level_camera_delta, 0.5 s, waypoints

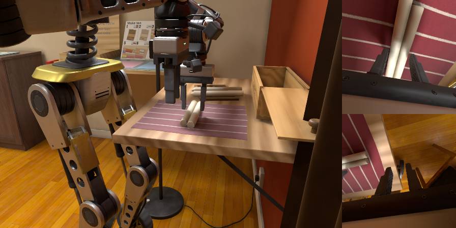R 3 150 515, 0 100 0, -25 0 -97, 28. L 64 238 703, 0 100 0, -97 0 24, 44. Base. Camera 271, 0 35 94, 100 1 0

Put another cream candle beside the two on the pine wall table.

R500500500 L514475528500474500500 B500500500
